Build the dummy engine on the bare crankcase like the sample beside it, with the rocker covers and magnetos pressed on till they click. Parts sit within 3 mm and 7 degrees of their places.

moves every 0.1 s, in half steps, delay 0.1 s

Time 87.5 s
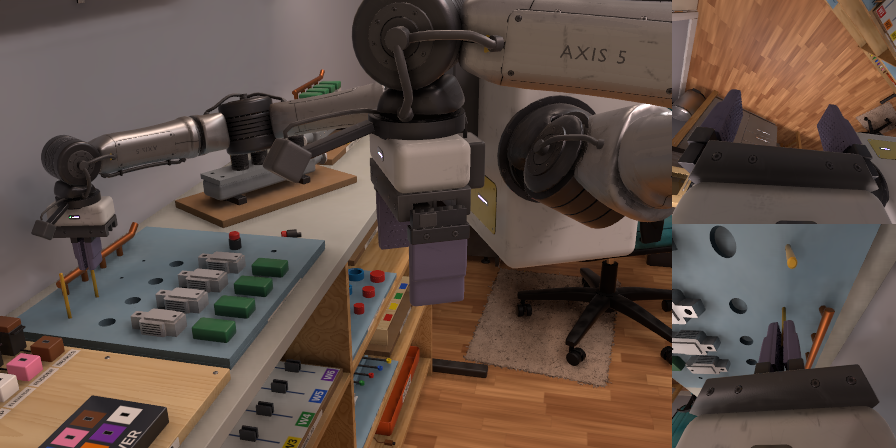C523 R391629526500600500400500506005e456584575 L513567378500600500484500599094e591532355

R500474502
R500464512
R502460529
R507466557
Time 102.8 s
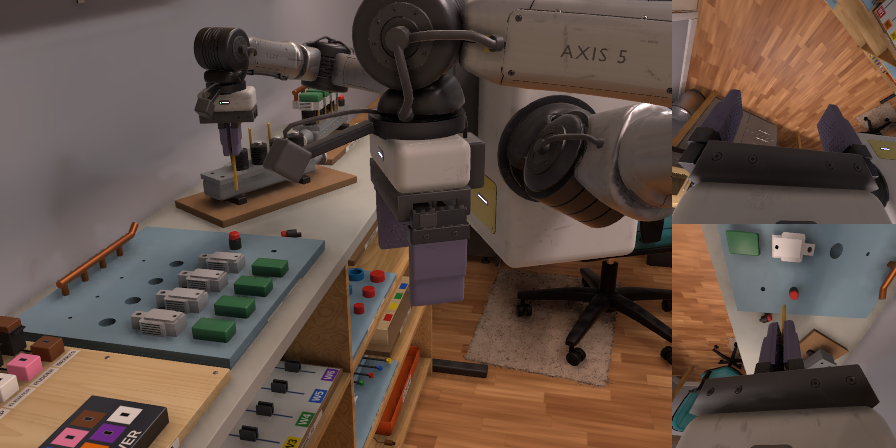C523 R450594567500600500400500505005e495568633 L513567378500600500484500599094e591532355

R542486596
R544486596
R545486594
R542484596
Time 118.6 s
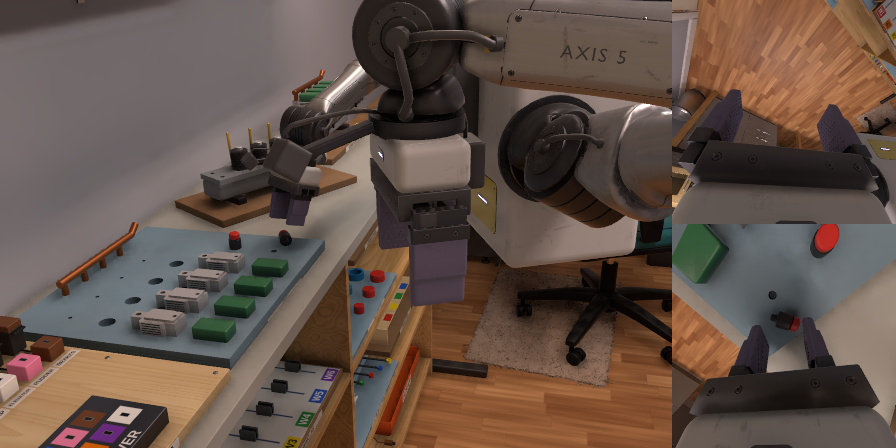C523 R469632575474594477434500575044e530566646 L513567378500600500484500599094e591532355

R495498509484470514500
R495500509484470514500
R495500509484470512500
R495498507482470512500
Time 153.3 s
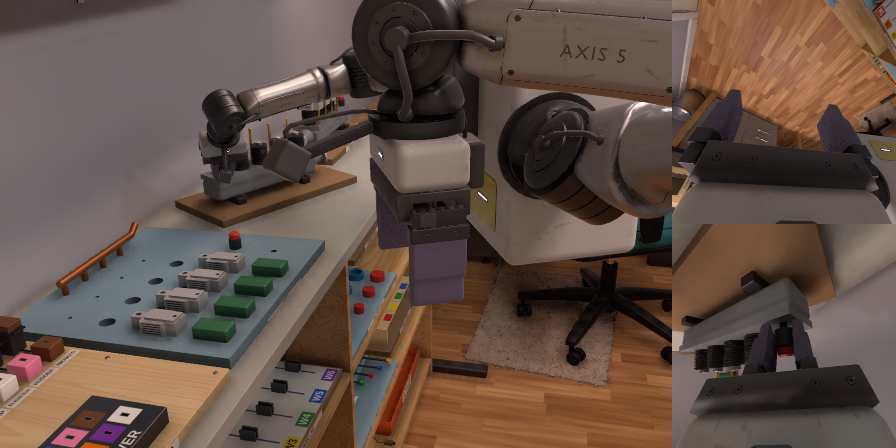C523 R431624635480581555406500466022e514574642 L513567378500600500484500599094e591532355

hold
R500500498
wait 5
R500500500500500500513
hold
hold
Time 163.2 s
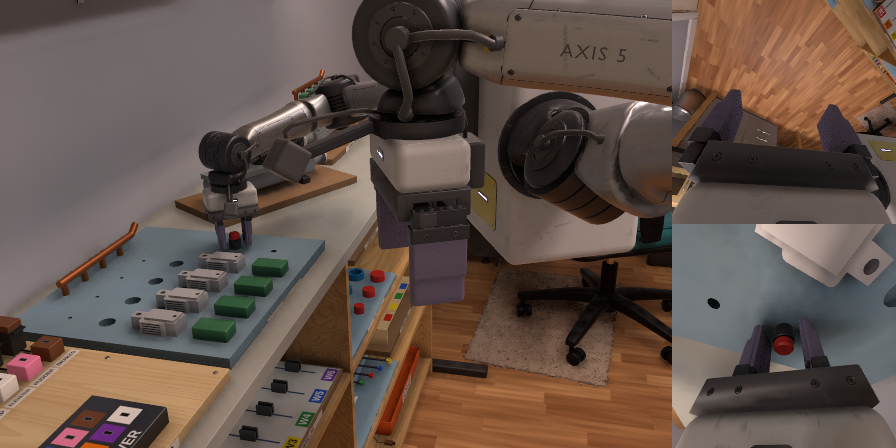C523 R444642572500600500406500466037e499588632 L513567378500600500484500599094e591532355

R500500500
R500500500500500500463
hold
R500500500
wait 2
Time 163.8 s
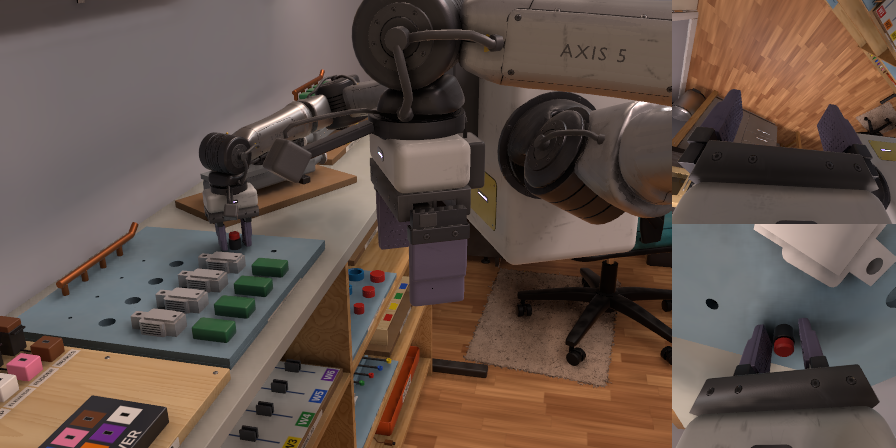C523 R444642572500600500406500466031e499588632 L513567378500600500484500599094e591532355

hold
hold
hold
R500498500
R500486500
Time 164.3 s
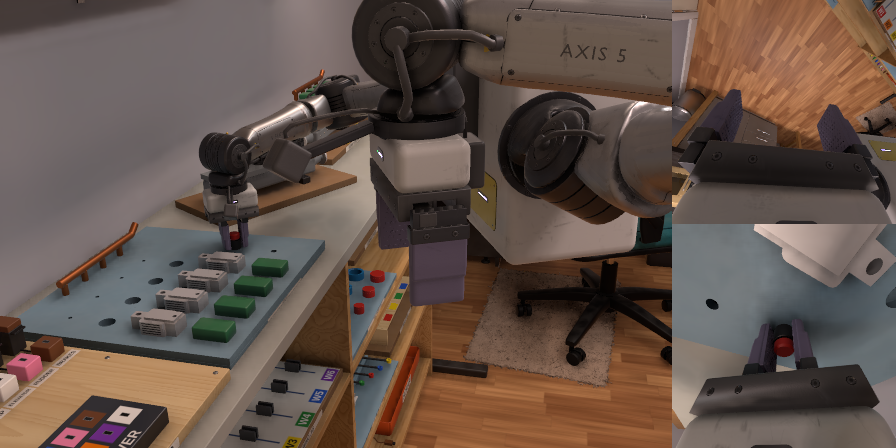C523 R444642572500600500406500466022e499588632 L513567378500600500484500599094e591532355

R500472502
R496464518
R490458535
R482456560
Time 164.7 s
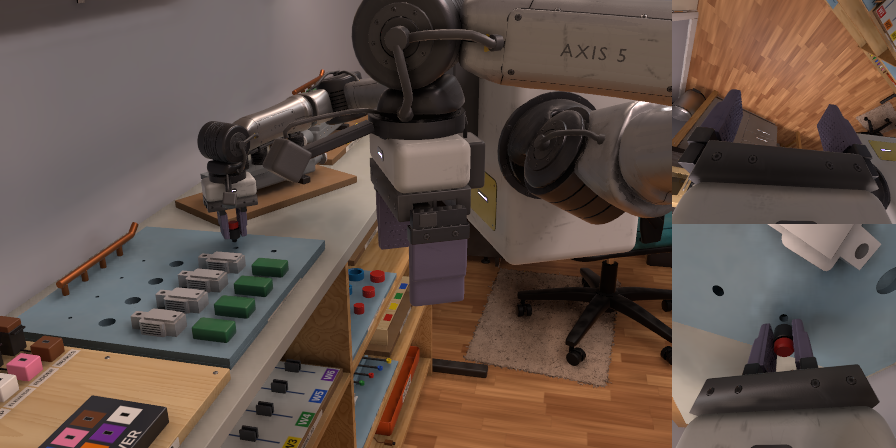C523 R444636575500600500406500466022e500586633 L513567378500600500484500599094e591532355

R478458582
R474458594
R472458595
R472458597
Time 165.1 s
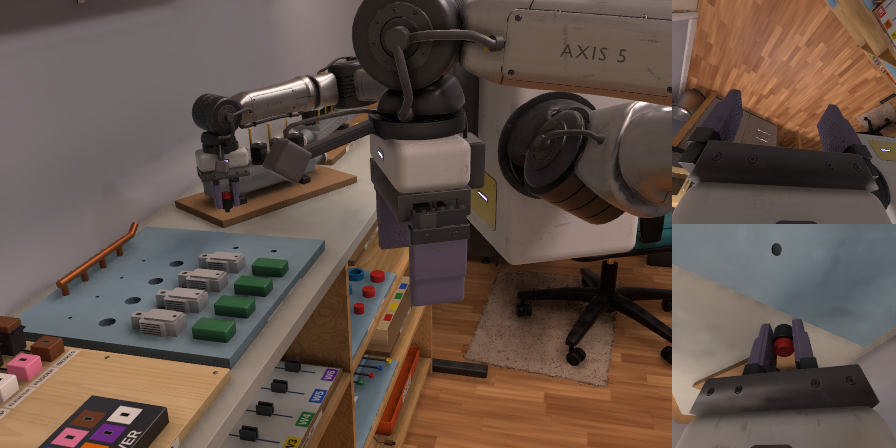C523 R438626593500600500406500466022e506579638 L513567378500600500484500599094e591532355

R472458597
R472456597
R472458597
R471466599
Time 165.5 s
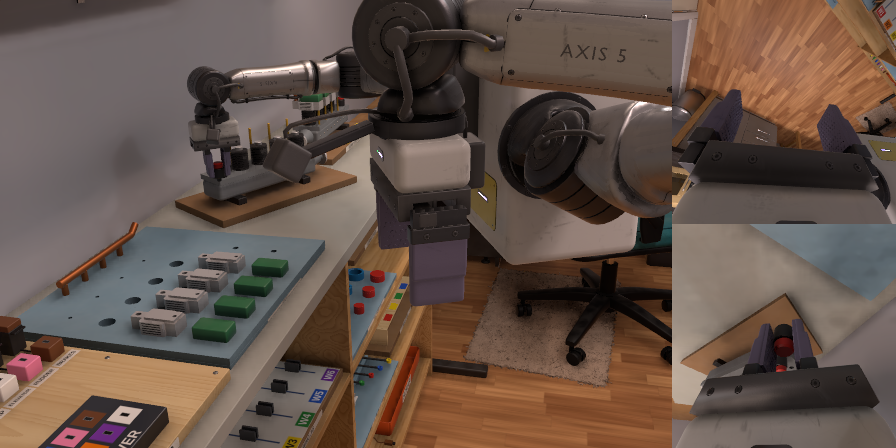C523 R432617614500600499406500466022e509575640 L513567378500600500484500599094e591532355

R471474601
R472488597
R473504587
R480524564
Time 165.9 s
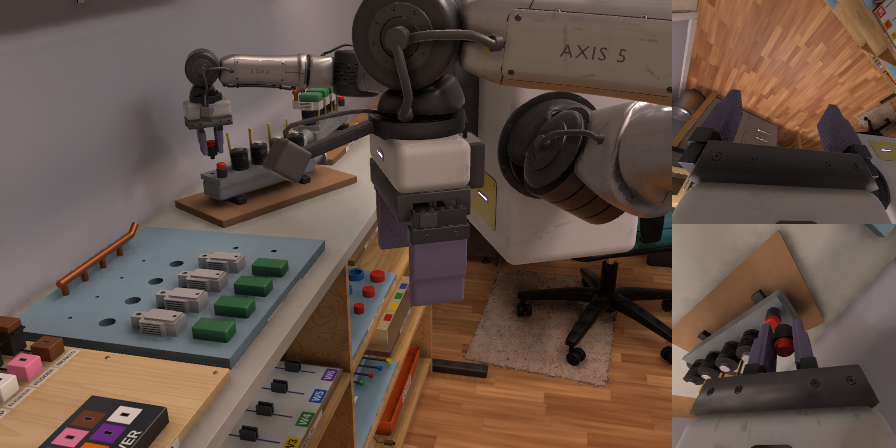C523 R426612636500600499406500466022e508574639 L513567378500600500484500599094e591532355

R487538541
R494538519
R499528506
R500514500
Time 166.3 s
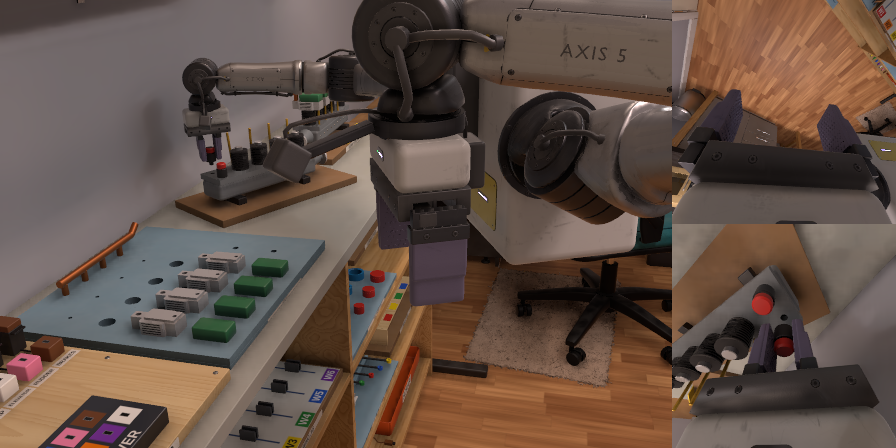C523 R424619644500600500406500466022e505576638 L513567378500600500484500599094e591532355

hold
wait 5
R500502500
R500506500
R500510500
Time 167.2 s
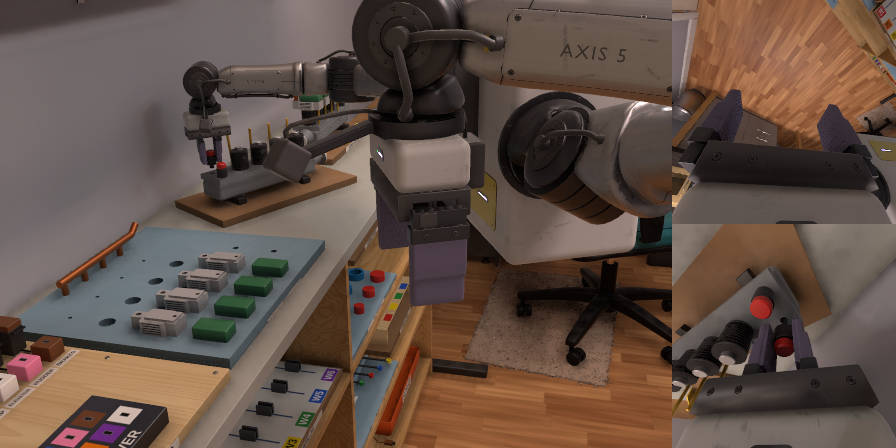C523 R424621644500600500406500466022e505577638 L513567378500600500484500599094e591532355

R500512498
R500512498
R500512500
R500512500
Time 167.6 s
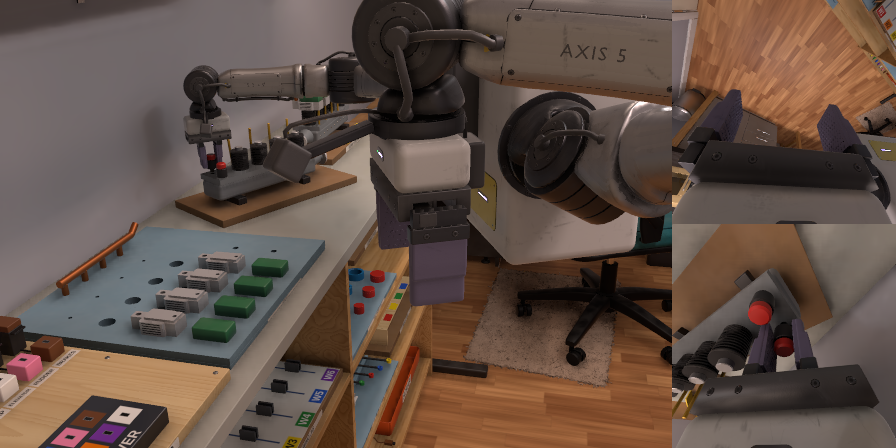C523 R424623643500600500406500466022e505577638 L513567378500600500484500599094e591532355

R500510500
R500510500
R500512500
R500512500e500498500
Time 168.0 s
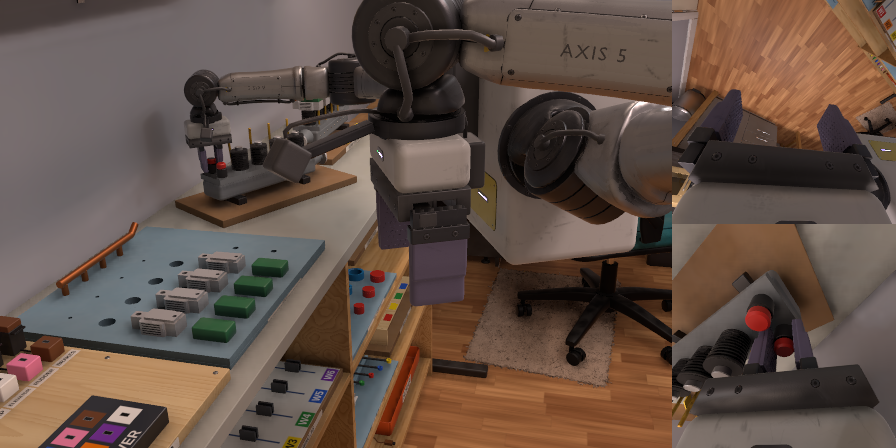C523 R424625643500600500406500466022e505578638 L513567378500600500484500599094e591532355

R500514500e500498500
R500518500e498500500
R500500498
hold
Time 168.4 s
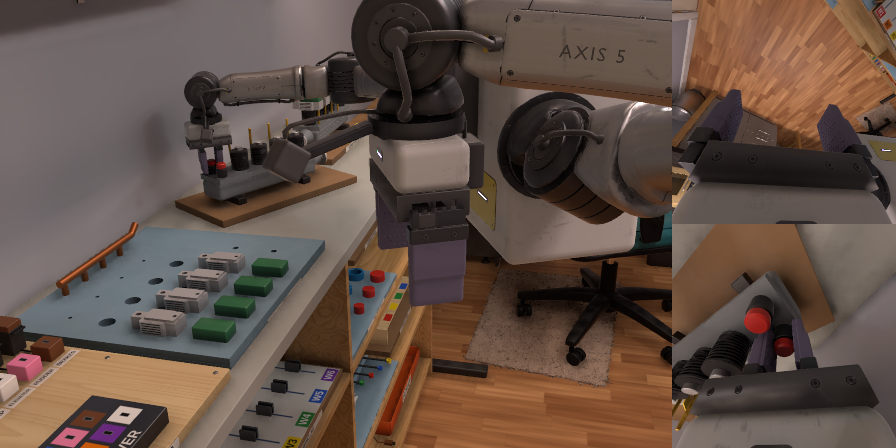C523 R424626643500600500406500466022e505577638 L513567378500600500484500599094e591532355

hold
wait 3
R500500500500500500513
hold
hold
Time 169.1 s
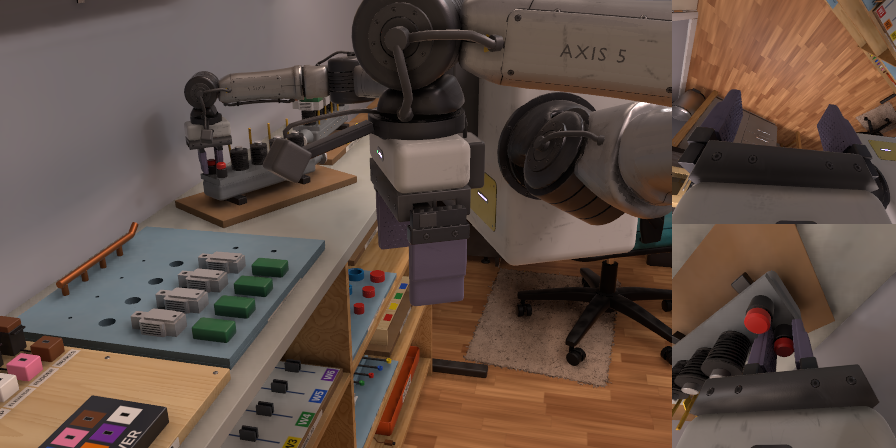C523 R424626643500600500406500466022e505577638 L513567378500600500484500599094e591532355

hold
hold
hold
hold
R500490500
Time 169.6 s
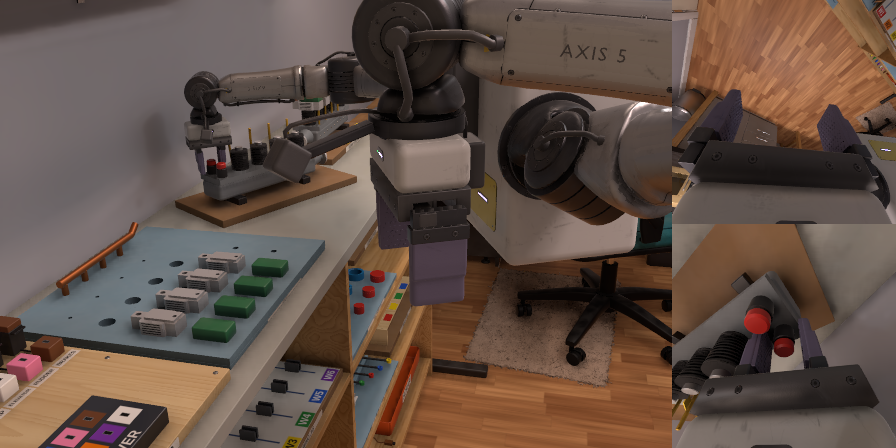C523 R424626643500600500406500466035e505577638 L513567378500600500484500599094e591532355

R500474500500500500540
R500456500500502500540
R500444498500506500540
R503444474500512500540
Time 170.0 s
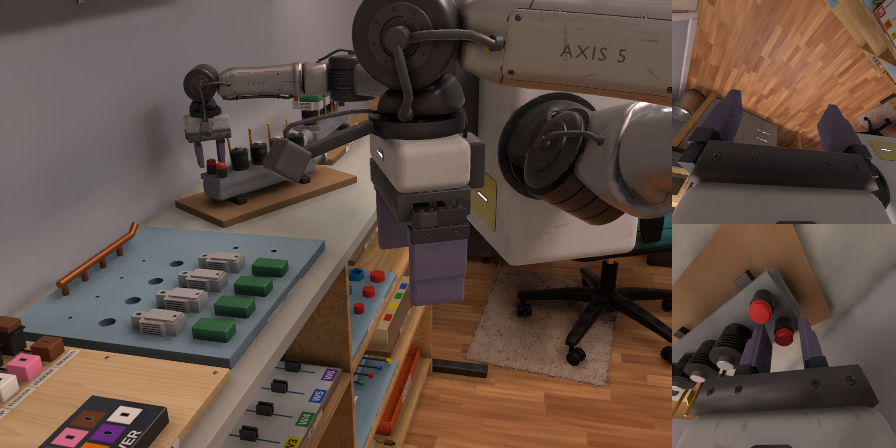C523 R424619643500600500405500467043e505575638 L513567378500600500484500599094e591532355

R509456447500516500540
R514484419500518498537
R518510404500518498500
R519524396500518500500
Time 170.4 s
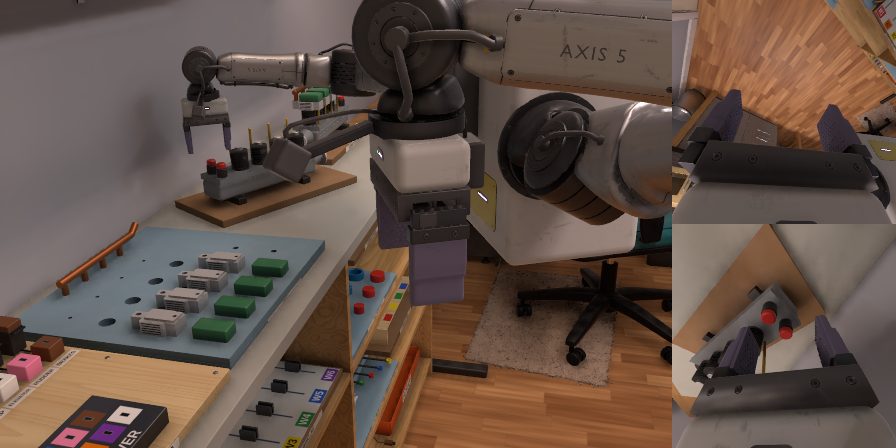C523 R425612633500600500403500478075e506574639 L513567378500600500484500599094e591532355

R519526396500520500500
R519528396498520500500
R517528395498518500500
R519528396498518500500
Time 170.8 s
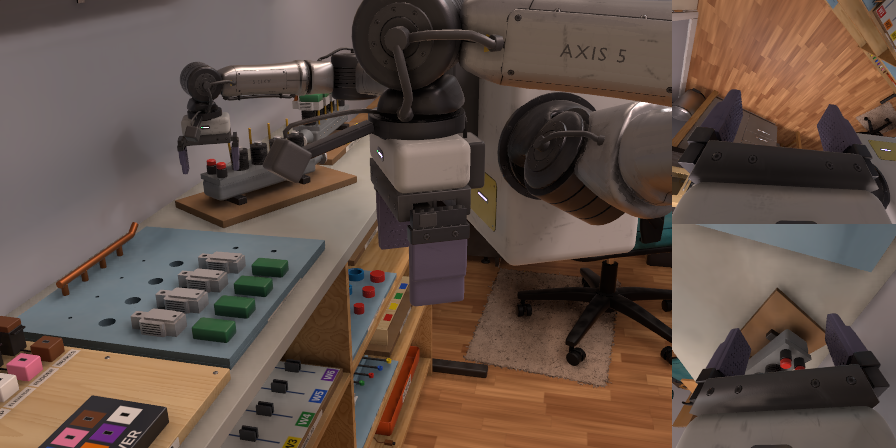C523 R430617610500600501400500492094e506576638 L513567378500600500484500599094e591532355

R519526396498520500500
R517526395500520500500
R517526395500518500500
R519524398498518500500
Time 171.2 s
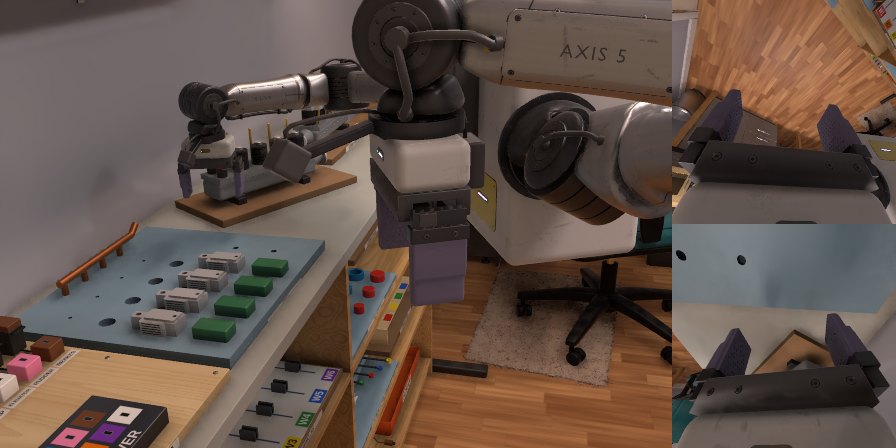C523 R434623584500600501400500508094e498583633 L513567378500600500484500599094e591532355

R519524398498518500500
R516524403500518500500
R515522411500516498500
R513518427500514500500
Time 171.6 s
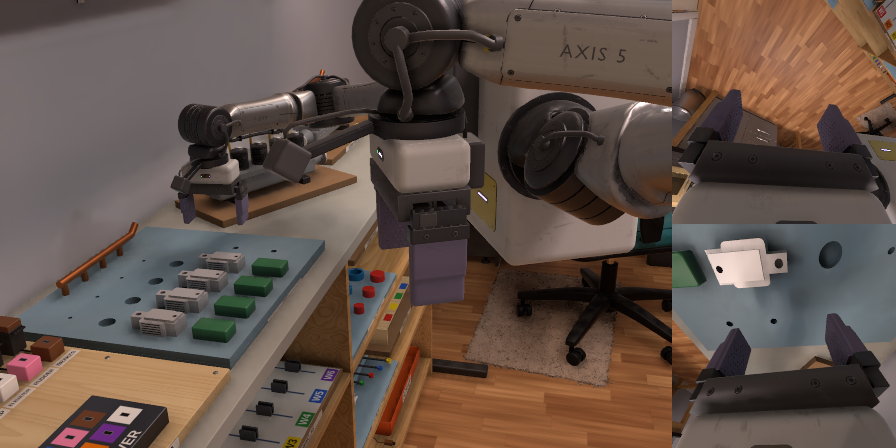C523 R438628565500600500402500520094e491588627 L513567378500600500484500599094e591532355

R511514441500510500500
R507510459500508500500
R505506474
R503504488498502500500
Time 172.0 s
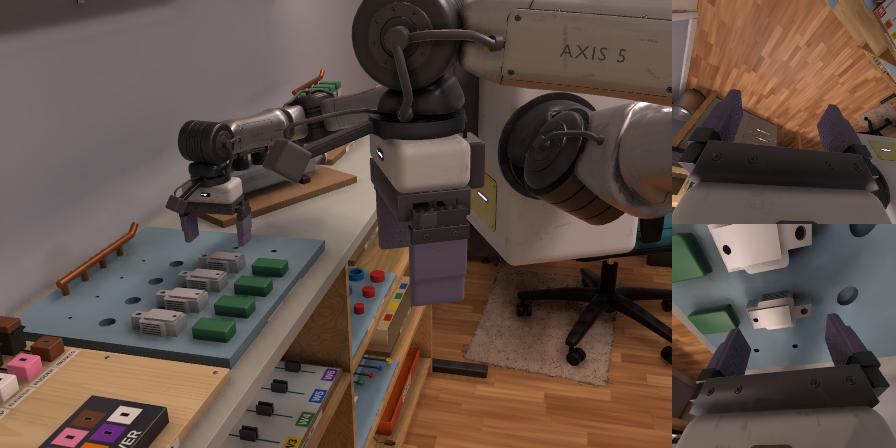C523 R440631551500600501404500529094e484593619 L513567378500600500484500599094e591532355

R500502496
hold
hold
hold
hold
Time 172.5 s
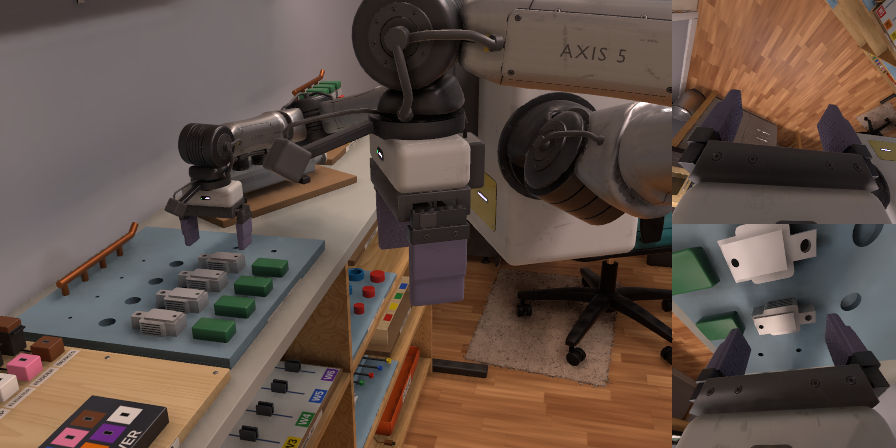C523 R441632550500600500404500530094e484594619 L513567378500600500484500599094e591532355

hold
R500512500
R500526502
R500540502
R500544500
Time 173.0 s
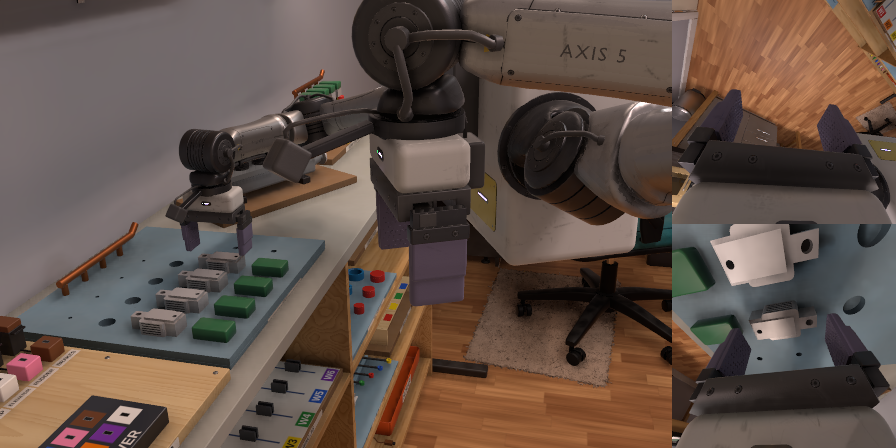C523 R441635550500600500404500530094e484595619 L513567378500600500484500599094e591532355

R500536500
R500524500
R500512500
R500504500
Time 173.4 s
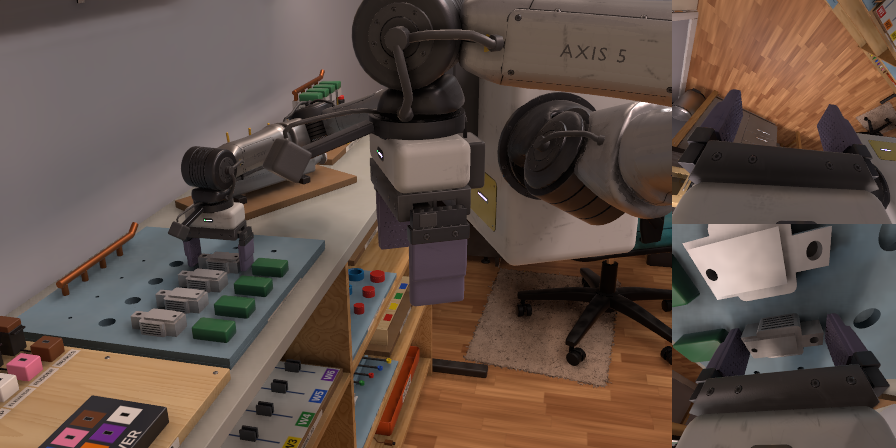C523 R441643550500600500404500530094e485598618 L513567378500600500484500599094e591532355

hold
R500500500502500500460
R500500500502500500460
R500500500500500500460
hold
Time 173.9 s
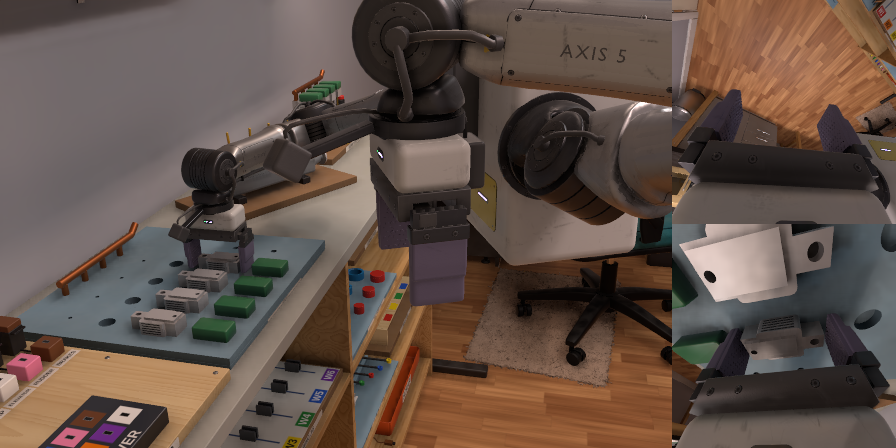C523 R441643550500600501404500530094e485598618 L513567378500600500484500599094e591532355

hold
R500500500500500500460
R500500500500500500490
R500500500500500500490
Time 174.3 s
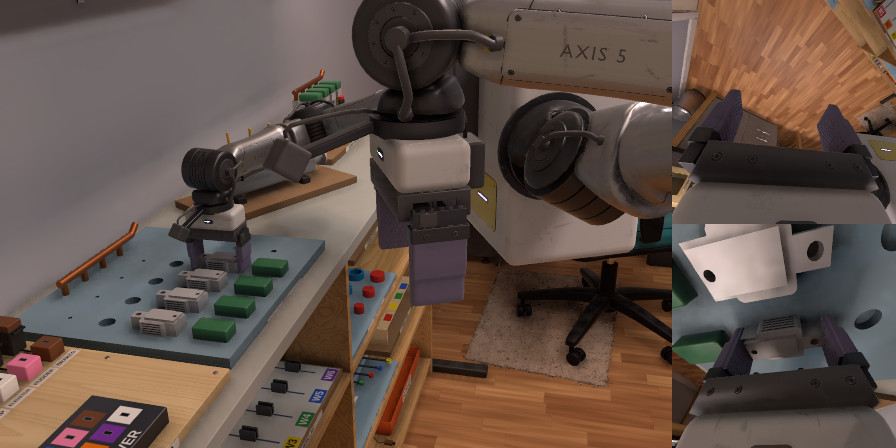C523 R441643550500600501404500530082e485598618 L513567378500600500484500599094e591532355

R500496500500500500490
R500488500500504500500
R500482500500510500500
R500480502500516500500
R499480508500522500500e501486506
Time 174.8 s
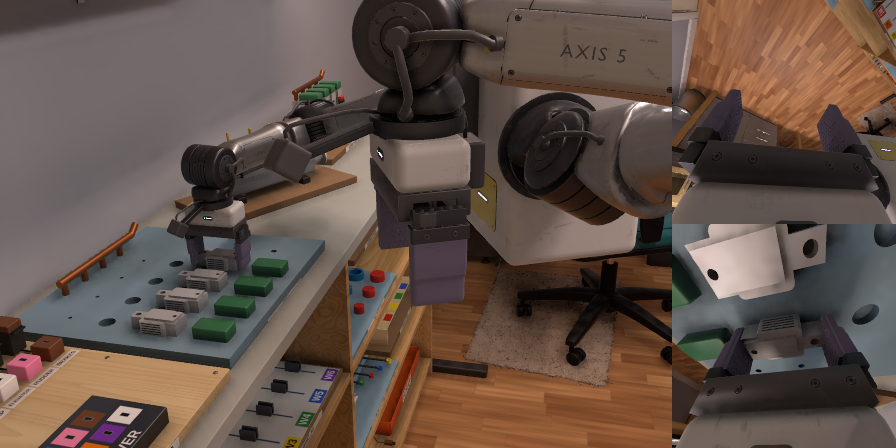C523 R441641550500600501406500533082e485597618 L513567378500600500484500599094e591532355

R498484520500528500500
R499486528500534500500
R500488534500536500500
R500486534500536500500
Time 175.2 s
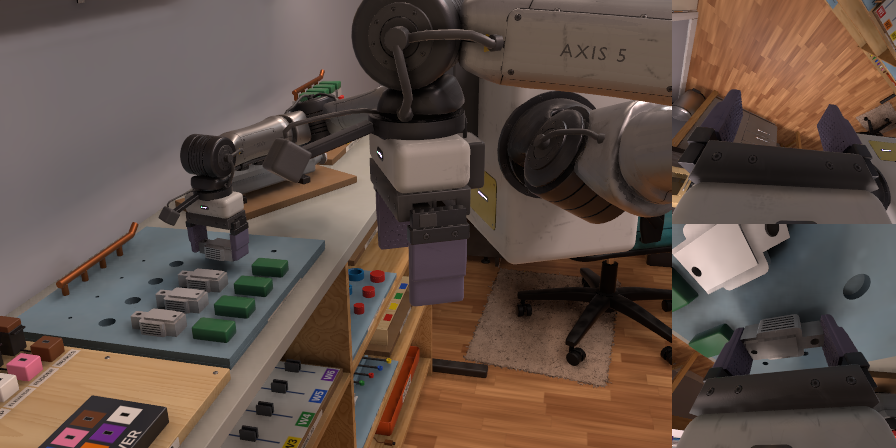C523 R440637554500600500415500552082e487595621 L513567378500600500484500599094e591532355

R498486534500536500500
R498488534500536500500
R498488536500536500500
R498486534500536500500
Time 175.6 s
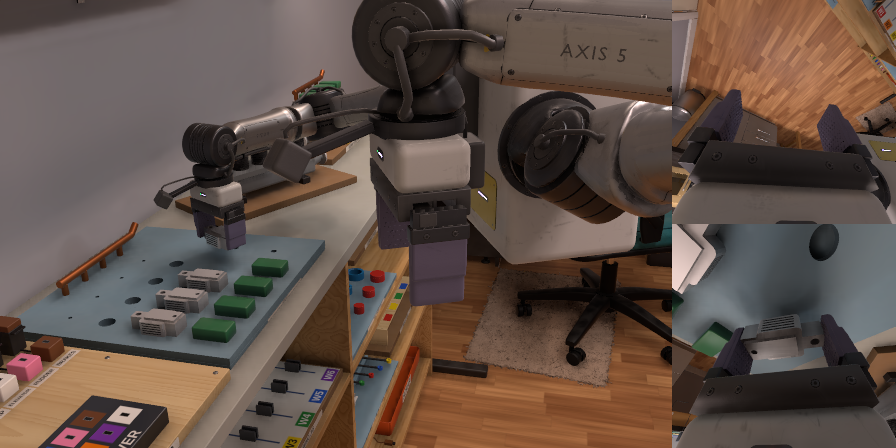C523 R440634561500600500432500573082e491592625 L513567378500600500484500599094e591532355

R498486534500536500500
R498488534500536500500
R498486534500536500500
R500486534500536500500
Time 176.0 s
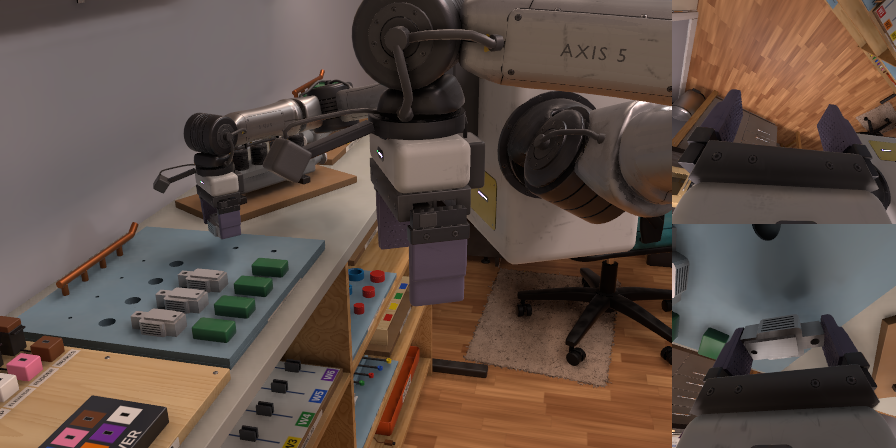C523 R440631569500600500455500589082e495589629 L513567378500600500484500599094e591532355

R500488534500536500500
R498488534500536500500
R498486536500536500500
R498486536500536500500
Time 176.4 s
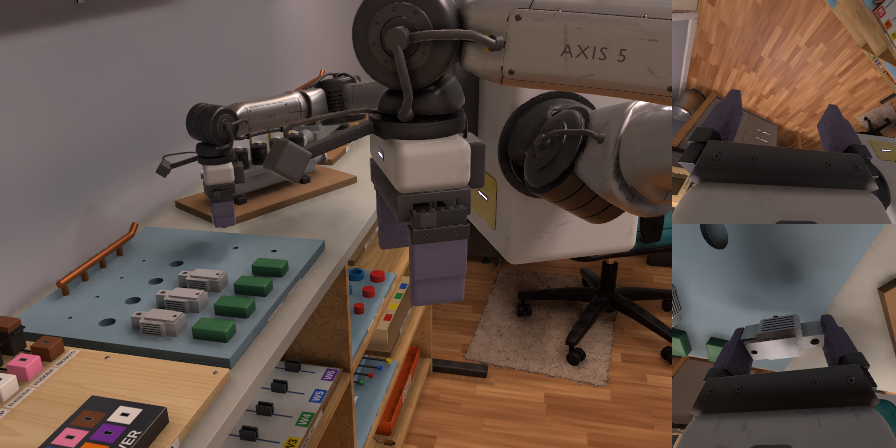C523 R439628576500600500481500598082e499586632 L513567378500600500484500599094e591532355

R498488534500536500500
R498486532500536500500
R498486534502536500500
R500488536502536500500
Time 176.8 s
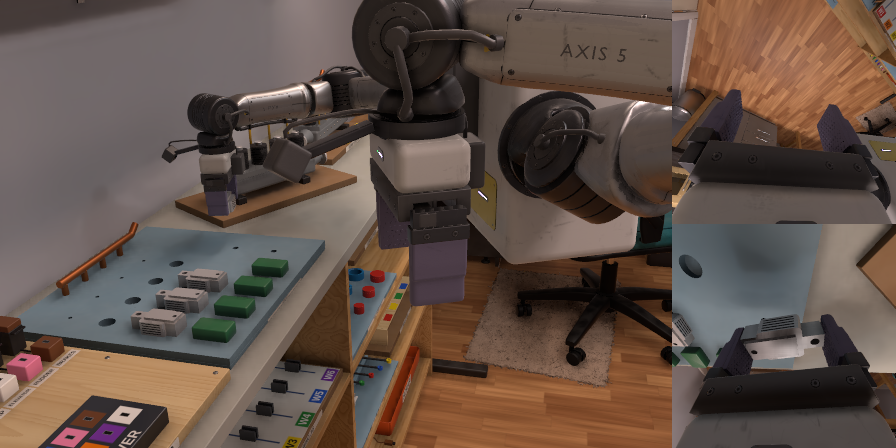C523 R439626584500600500509500600082e502583635 L513567378500600500484500599094e591532355

R500488534500536500500
R498486534498536500500
R498486534500536500500
R498486536500536500500
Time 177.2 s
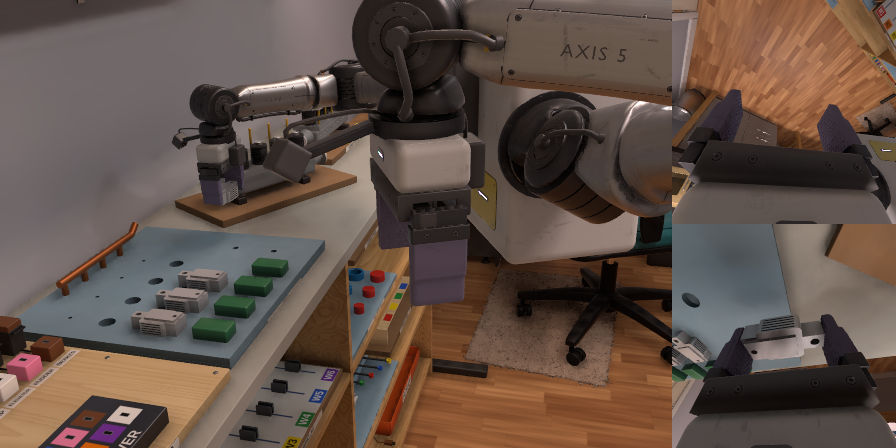C523 R438623592500600500536500593082e506581638 L513567378500600500484500599094e591532355

R500488534500536500500
R500488534500536500500
R498486534500536500500
R498486534500536500500
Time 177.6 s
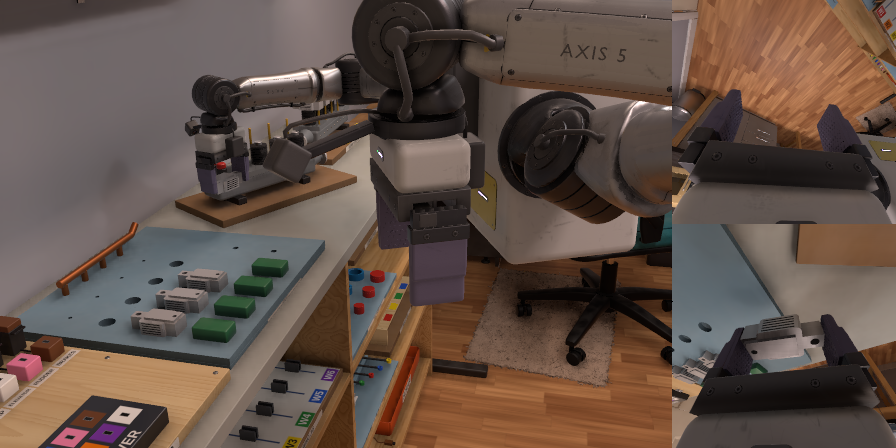C523 R438620599500600500561500579082e509578640 L513567378500600500484500599094e591532355

R498486534500536500500
R498488534500536500500
R498488534500536500500
R500486536500536500500
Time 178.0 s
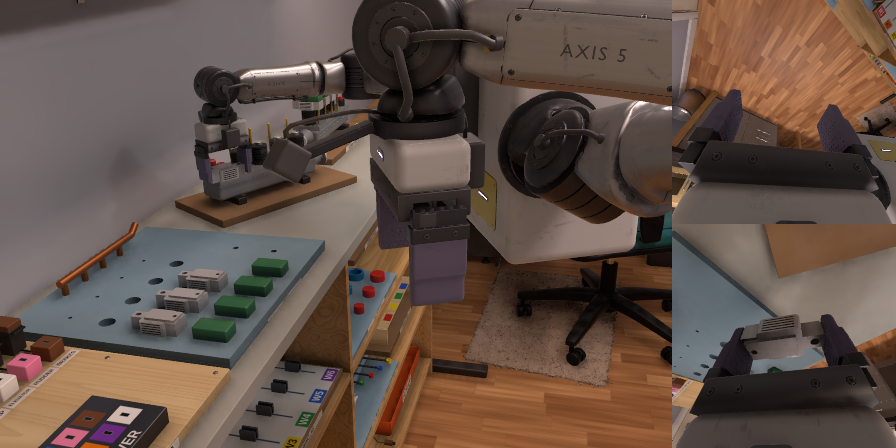C523 R438617607500600499580500560082e512576641 L513567378500600500484500599094e591532355

R500486534500536500500
R498486534500536500500
R498486534500536500500
R498488534500536500500
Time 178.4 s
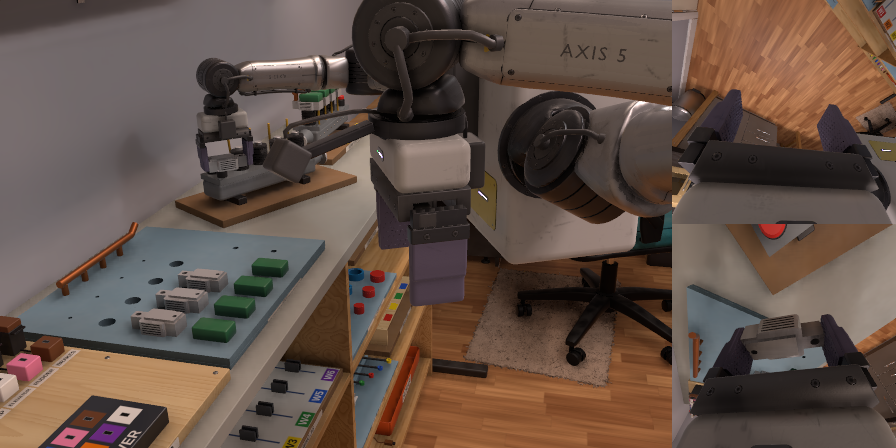C523 R437614615500600499594500535082e514574642 L513567378500600500484500599094e591532355

R498488534502536500500
R498486534502536500500
R498486534500536500500
R500486536500536500500
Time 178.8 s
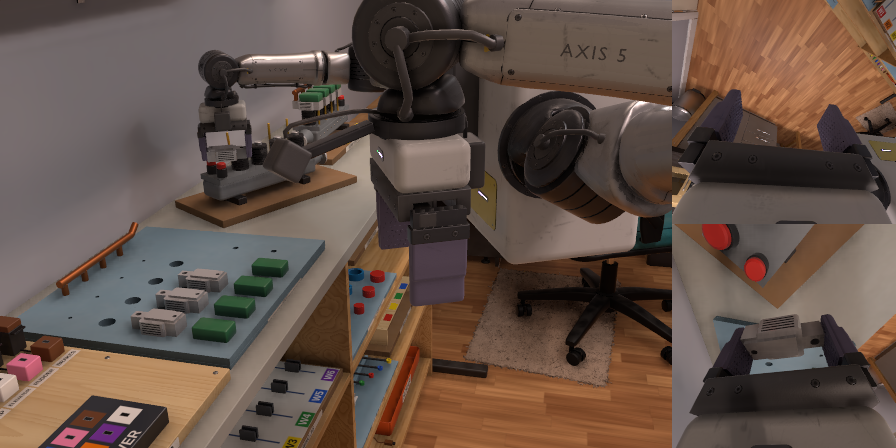C523 R437611623500600500600500504082e516572643 L513567378500600500484500599094e591532355

R500486536500536500500
R498486534500536500500
R496488534500536500500
R498488534500536500500
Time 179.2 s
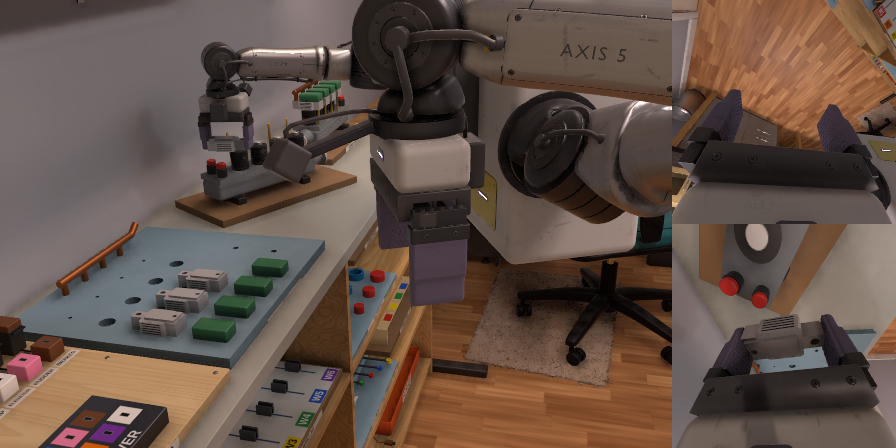C523 R436608631500600500597500477082e517571643 L513567378500600500484500599094e591532355

R500488534500536500500
R498486534500536500500
R498486534500536500500
R498488532500536500500
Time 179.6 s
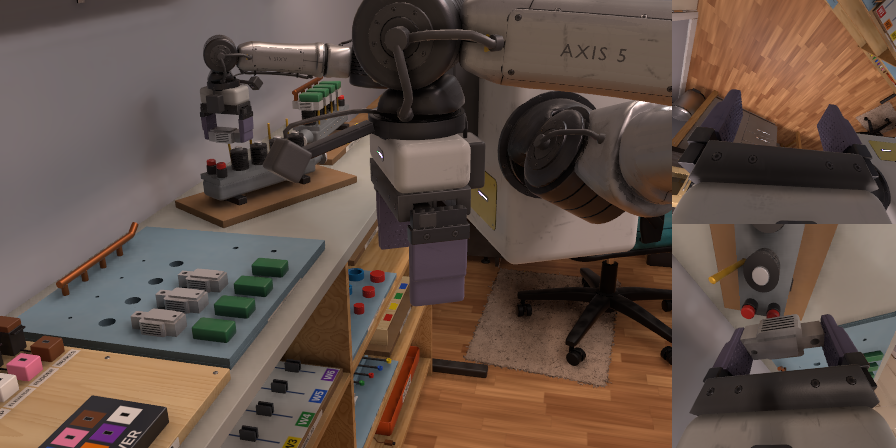C523 R436606638500600499589500454082e517570643 L513567378500600500484500599094e591532355

R498488530500534500500
R499490526500528500500
R499492522502522500500
R500494516502516500500
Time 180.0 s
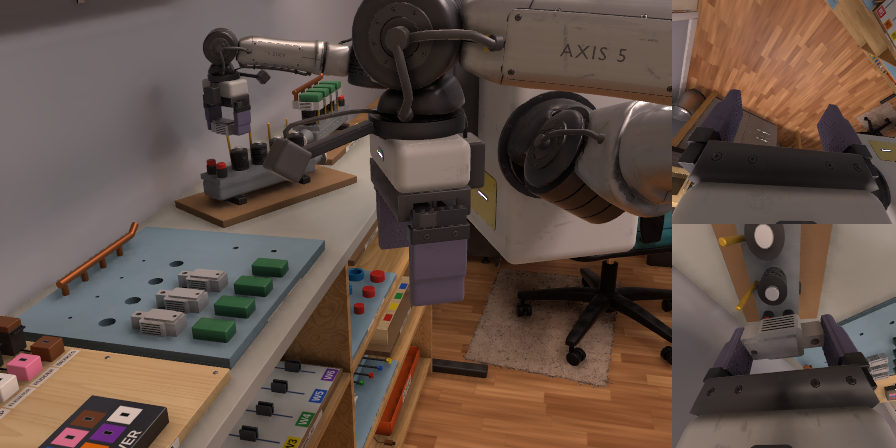C523 R436603644500600499574500433082e516570643 L513567378500600500484500599094e591532355

R499496510500510500500
R499498506500506500500
hold
hold
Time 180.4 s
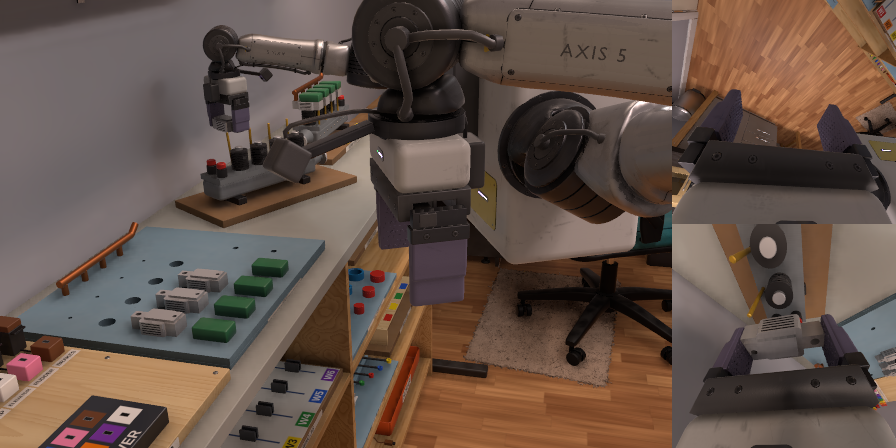C523 R435602647499600500568500426082e516570643 L513567378500600500484500599094e591532355

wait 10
R500500502
R501502506
R503504508
R505506509
